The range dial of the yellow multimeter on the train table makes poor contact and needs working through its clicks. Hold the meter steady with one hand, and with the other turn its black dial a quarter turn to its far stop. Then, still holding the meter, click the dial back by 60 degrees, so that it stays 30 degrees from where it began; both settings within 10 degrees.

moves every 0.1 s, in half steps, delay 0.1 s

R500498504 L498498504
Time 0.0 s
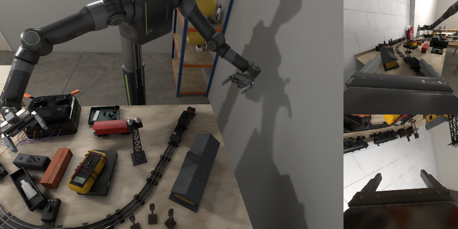C546 R379644348572507431567471568110e362596441 L589648444427507433434514574110e575621526

R504502500506502495500
R511510495515506490500
R521518486528510483500
R526526479539514473500
R531532474547520469500
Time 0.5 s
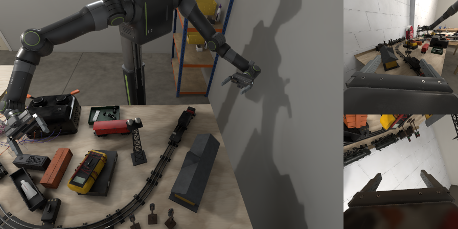C546 R383648345569511429567454558110e362597440 L589648444427507433434514574110e575621526

R537534474553522466500
R539532473554524464500
R540530475554528464500
R540528479554530464500
R538524484554530464500
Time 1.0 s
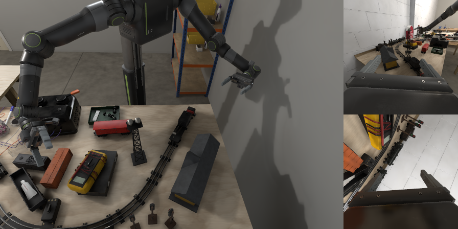C546 R393658337558527423551415509110e364598438 L589648444427507433434514574110e575621526

R539520488552532464500
R539518492550536464500
R538516496548538464500
R536514500549540466500
R535512508547544467500
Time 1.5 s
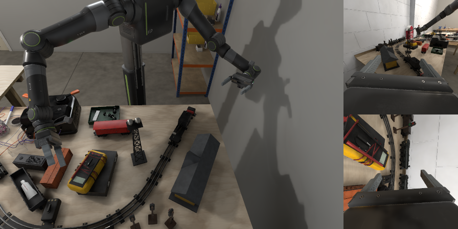C546 R404665333545547424512413453110e366595434 L589648444427507433434514574110e575621526

R534508514543548467500
R531506521539546471500
R525502525532540476500
R523500526526540477500
R523502530527546475500
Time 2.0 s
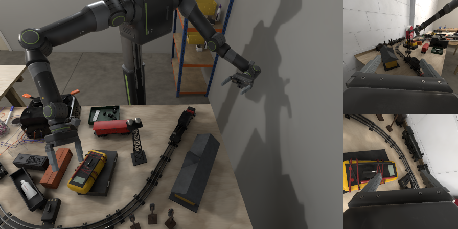C546 R412668336529564429465438430110e368592430 L589648444427507433434514574110e575621526

R526502535529554473500
R525500541527558471500
R523498546525562471500
R521498548521564473500
R519498548517564474500
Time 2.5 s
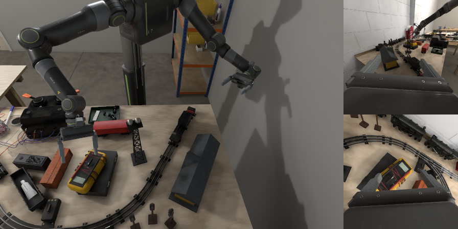C546 R419669346510576436418470451110e369590427 L589648444427507433434514574110e575621526

R518498548515566474500
R518496550513566476500
R517494546510560479500
R517496540506552481500
R512496533503540488500
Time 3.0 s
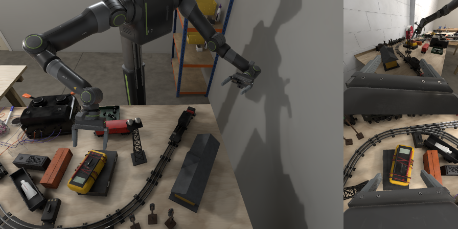C546 R425668358492583445400494506110e372596426 L589648444427507433434514574110e575621526

R507498525503528492500
R506498515501518494500
R503498510500510496500
hold
hold
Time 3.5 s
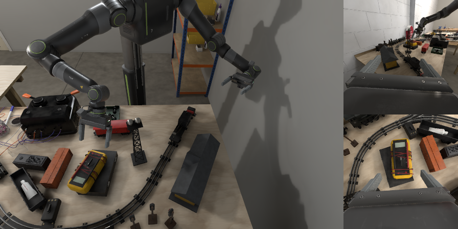C546 R427668362486585448403500526110e373601427 L589648444427507433434514574110e575622526

hold
hold
hold
R498494504
hold
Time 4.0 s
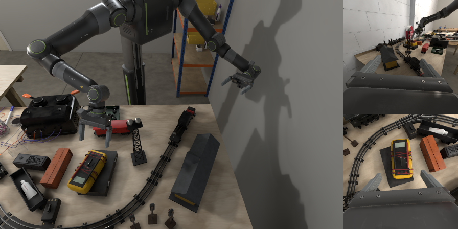C546 R427668362486585448403500526110e373601427 L589648444427507433434514574110e575622526

R498496504
hold
hold
R496512500496500502500
R495528494490500503500
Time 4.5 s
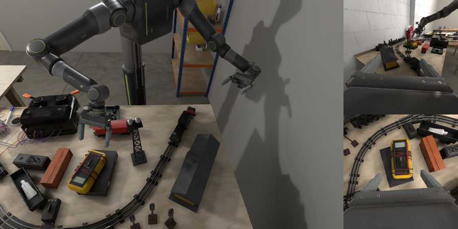C546 R427668362486584448403500526110e373600427 L589648444427507433434514574110e575621526

R495544489484500504500
R492556485480500504500
R490562485480502504500
R492562485485500506500
R495554489489500505500
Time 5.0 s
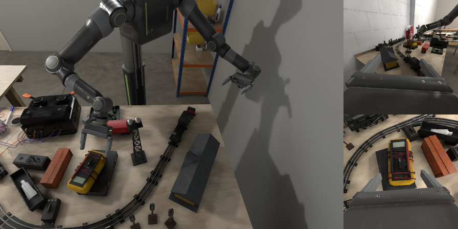C546 R425683358483575437404500527110e378621437 L589648444427507433434514574110e575621526

R495540491492500501500
R495530494494500501500
R498520496496500500460
R498510498498500500460
R498504500500500500460
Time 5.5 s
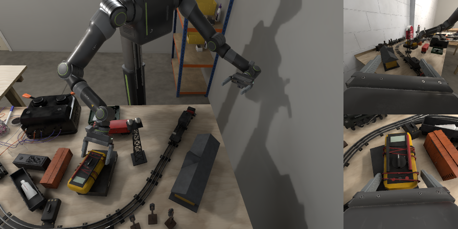C546 R424693355481571432404500526110e384633442 L589648444427507433434514574110e575621526

hold
R500498502500500500460
R500498502500500500490
R500498502500500500490
R500498502500500500490
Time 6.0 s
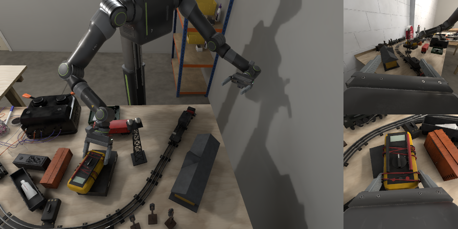C546 R424693355481571433404500526095e384633442 L589648444427507433434514574110e575621526

hold
hold
hold
hold
hold
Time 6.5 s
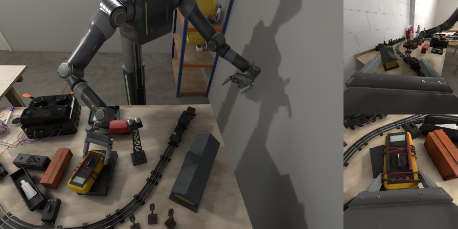C546 R424693355481571433404500526095e384633442 L589648444427507433434514574110e575621526

hold
hold
hold
R500492502504500502500 L496494504498502496460
R500486504508500503500 L494492503495502492460
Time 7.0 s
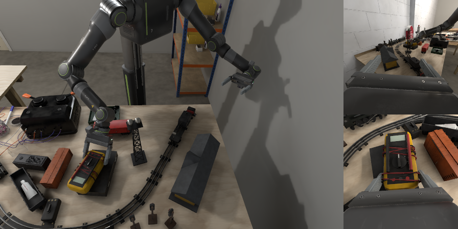C546 R424693355481572433404500526095e384633442 L589648444426507433434514574110e575621526

R500476504513500505500 L494488499493504489460
R498464504519500504500 L494486499490506483500
R498452500525498505500 L492480497487508477500
R500440500529498509500 L489480495483510474460
R502434502531498511500 L489478493481512472460
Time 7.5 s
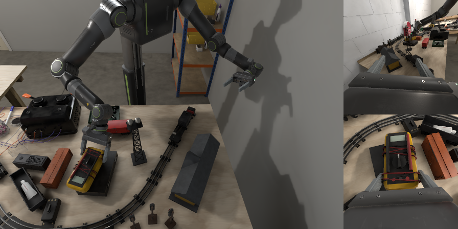C546 R424685355478583448404490525095e383625434 L588644442424513436442531575078e575621525

R502436500531498511500 L491478493483512472471
R502436496531498511500 L491478493483512472500
R503436494531496511500 L489476493483512470500
R505434491529492511500 L489476493483512470500
R507430489527490509500 L489478493481512472500
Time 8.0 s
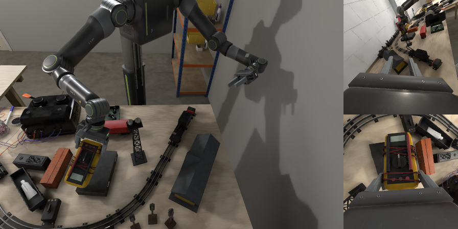C546 R425669354471593477405474516095e387612419 L586639439422525442464558573042e575618522

R512424483519482508500 L491478493481514474500
R520422478511474507500 L491478493483514474500
R524424477503468506500 L491478493483512472500
R526430477498466502500 L491478493483514472500
R528436479496466500500 L491476493481514472500
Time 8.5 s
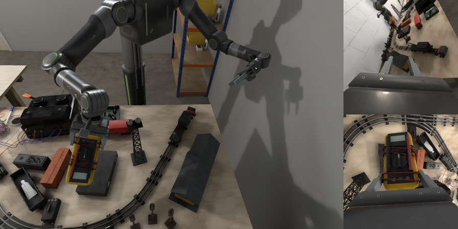C546 R430650347470594483406468490095e394604410 L584634435423536447491576564042e575615519

R532442480496466502500 L491476493481514472500
R534444480496466502500 L493478493483514474500
R536446482496466500500 L493478493483514474500
R538448484496464502500 L493478493483516472500
R541450487496464502500 L493478493483516472500
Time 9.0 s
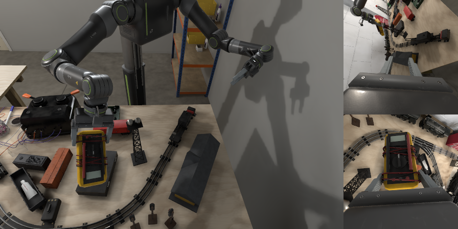C546 R439635341476593472415466459095e398599406 L582628431427547450521584550042e574611515

R543452489496466500500 L493476493483516472500
R545454489494466501500 L493476493483516474500
R549456490494466501500 L493476491483516474500
R552456494494466501500 L493478493483514474500
R554458498494466501500 L495476492483516472500
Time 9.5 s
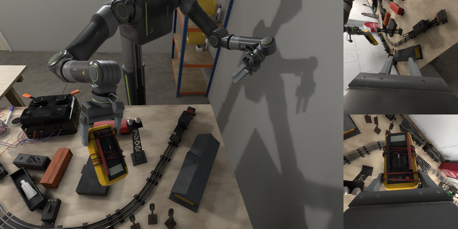C546 R452623337486592463434463434095e406598402 L581622428434558452549582530042e573608511

R556460500494466501500 L495476492485516472500
R561462501492466499500 L493476491485516474500
R563466505492466499500 L493476491485516474500
R568466511494466499500 L495474491483518472500
R572468514494466497500 L495476492483518472500
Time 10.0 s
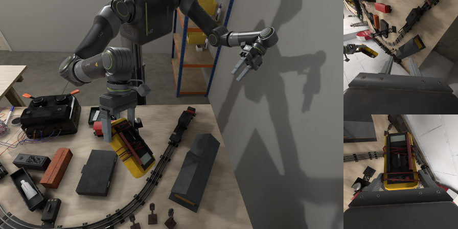C546 R469614336499590456459459418095e416600398 L579616424443567453573568509042e571604507

R576470518492464497500 L495476492485516474500
R579472523492466497500 L495474491485516474500
R584476529491466495500 L495474491485518474500
R588478534493466495500 L495476491487518473500
R593480540493466495500 L495474491487516471500
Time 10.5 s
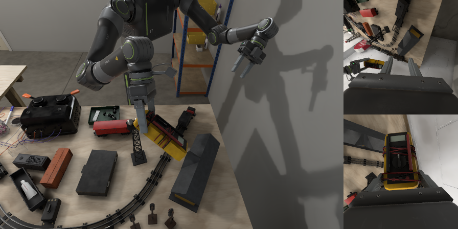C546 R492608341517587453488455412095e430604397 L579610420453574451588546486042e569601504

R596482546493468493500 L495474491485516472500
R594486552493470493500 L495474492487518471500
R593488556493470495500 L495472492487518471500
R591488558495470492500 L493472491487518473500
R589490560497472492500 L493474489487518473500
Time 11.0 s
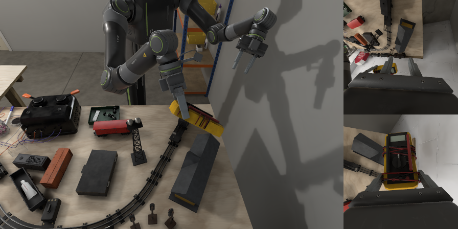C546 R518605354534583456512450414095e450610399 L578603416466578448593518467042e566598501

R588490563497474494500 L495472489487518471500
R588490565497472494500 L495472491489518471500
R586490565497472494500 L495472492489518471500
R586488567497472494500 L495472491489518471500
R584484569500470496500 L495472491489516471500
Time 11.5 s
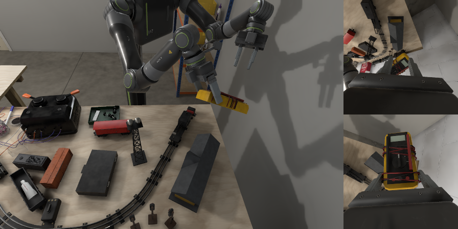C546 R543603370548581466532447421095e470614407 L577596412478580444586488450042e563595497

R582480565500468498500 L495470491489516471500
R569478555500472500500 L495470491489518471500
R553478544500476500500 L495472491491518471500
R538480534500480500500 L495476491491514473500
R525484523500486500500 L493478493492512479500
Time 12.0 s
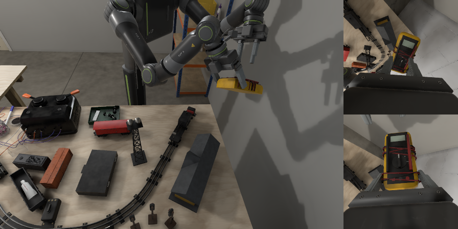C546 R563599384555581480553448433095e488610414 L576588408491579439569461440042e560592494

R516488514502490500500 L494482497494510483500
R509490511500494500500 L498486498496506486500
L498490500497504492500
R501494506 L498494504498504496500
R498494504502500498500 L499496506
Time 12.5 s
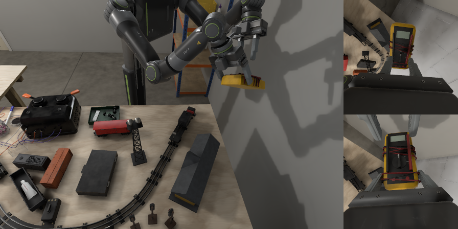C546 R566597387555582483558448437095e492607416 L575585406496577436559450437042e558591493

L498498504500500498500
R498496504 L498498504
hold
hold
hold
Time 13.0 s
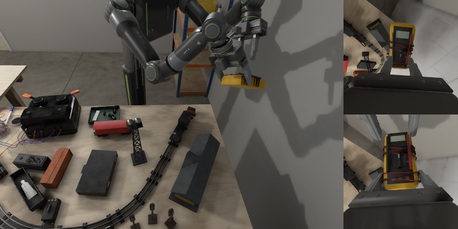C546 R566597387555582484557449436095e492607416 L575585405497577436558449437042e558591493

hold
L499498506
R497494506 L497496508
R497494508 L497496510
hold
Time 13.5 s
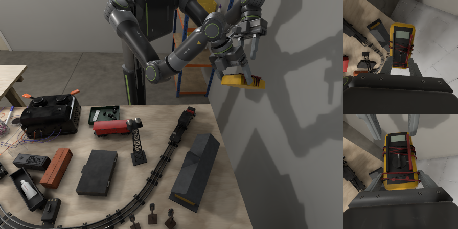C546 R566597387555582484557449436095e492607416 L575584406497577436558449437042e558591493

hold
hold
L493504493500500500472
L486510481
L481516476498502502500
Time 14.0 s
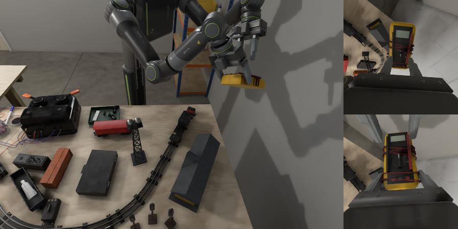C546 R566597387555582484557449436095e492607416 L574585405497577436558449437042e557591492

L483518474
L489520477
L494520483
L497516488
L497510494
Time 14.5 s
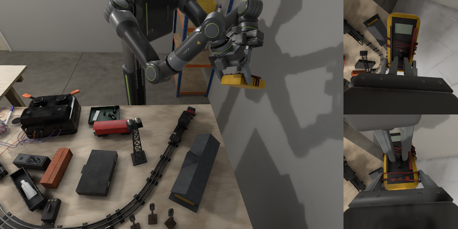C546 R566597387555582484557449436095e492607416 L571591397496576436558450436014e554591490

L498504500
L498502502
hold
hold
hold
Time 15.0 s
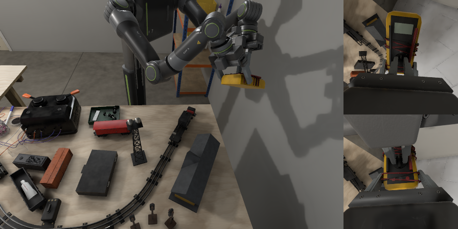C546 R566597387555582484557449436095e492607416 L571593396496576435558449436014e553591490

L496500502
L496504500500500500486
hold
hold
hold
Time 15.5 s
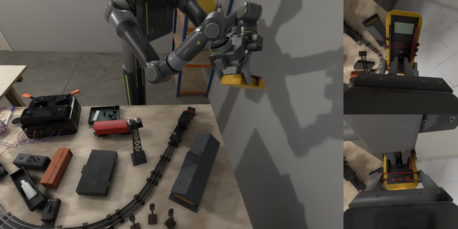C546 R566597387555582484557449436095e492607416 L571594395496576436558449436014e553590490

hold
hold
hold
hold
L499498506499516488500
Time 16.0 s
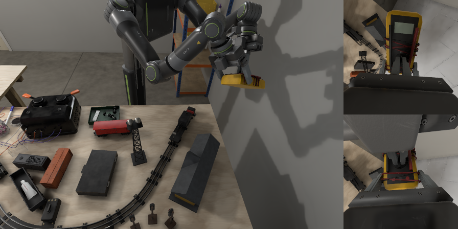C546 R566597387555582484558449436095e492607416 L571594395496576435558449436005e553590490

L499498506499532472500
L499498506497548458500
L499498506496562448500
R498496504500500500500 L499498506496568442500
L499498506495572440500
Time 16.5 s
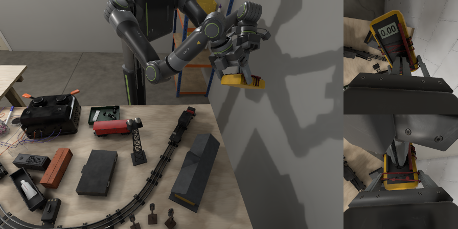C546 R566597387555582484558449436095e492607416 L571594395496576436507436424005e553590490

L499498506495572440500
L499496506496568442500
L499496506496560448500
L499498506497552456500
L499498506496538468500
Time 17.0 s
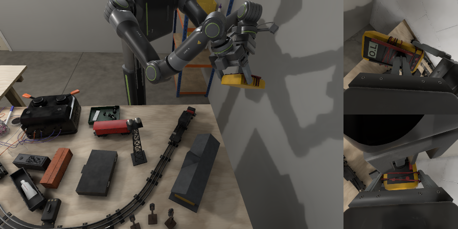C546 R566597387555582484558449436095e492607416 L571594395496576436431451446005e553590490

L499498506498524480500
L499498506499512490500
L499498506500504496500
hold
hold
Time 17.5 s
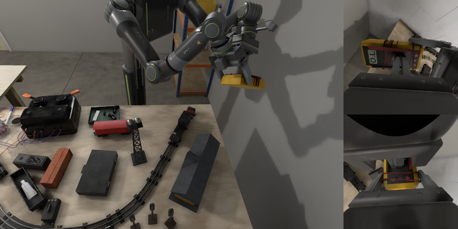C546 R566597387555582483557448436095e492608416 L571594395495576436418460459005e553590490

L499498506501484512500
L499498506501466528500
L499496506503450542500
L499496506504440552500
L499496506504436554500
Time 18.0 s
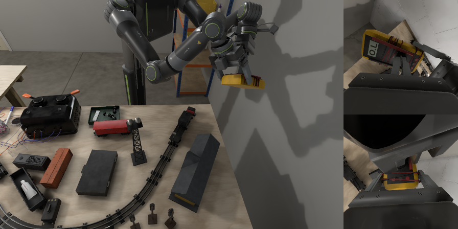C546 R566597387555582484558449436095e492607416 L571594395495576436446444437005e553590490

L499498506502436554500
L499498506503446546500
L499498506502458534500
L499496506502478518500
L499498506501494506500
